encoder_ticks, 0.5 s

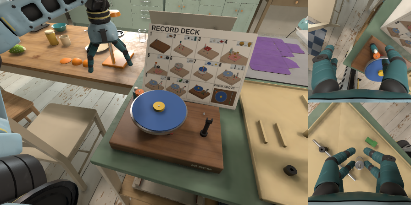R joints 112 48 -124 79 -86 97 58, 497 -404 72, -22 -36 -91, -85 53 0, 17, tips 19 -16 131, 19 17 131, -19 18 131, -19 -18 131. L joints 128 65 -111 90 -75 104 -21, 469 380 211, 0 0 -100, 71 -71 0, 112, tips 19 66 131, 19 -66 131, -19 -66 131, -19 66 131. Torso joints 648. Base. Camera 126 37 490, 62 31 -72, 45 -89 0
3319,2597,640,2950,1071,3155,2704,17,19,-16,131,19,17,131,-19,18,131,-19,-18,131,3503,2787,784,3071,1199,3227,1806,112,19,66,131,19,-66,131,-19,-66,131,-19,66,131,648,0,0,2048

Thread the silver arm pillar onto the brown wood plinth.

3319,2597,640,2950,1071,3155,2704,13,19,-15,131,19,15,131,-19,14,131,-19,-15,131,3503,2787,784,3071,1199,3227,1806,112,19,66,131,19,-67,131,-19,-65,131,-19,66,131,648,0,0,2048
